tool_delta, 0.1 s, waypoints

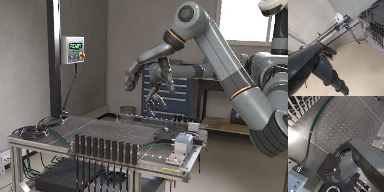R 93 417 1534, 55 81 -21, -76 58 30, 56, tips 17 10 123, 27 82 125, 6 83 124, -13 40 66. L 26 156 834, 0 100 0, 97 0 -22, 96, tips 17 13 122, 29 -106 123, 6 -107 125, -18 -107 121. Base. Camera 570, 1 21 98, 100 -3 0

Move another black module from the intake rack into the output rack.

R583506502496485450501t500499500i500500500r500500499 L499500500 B500500500
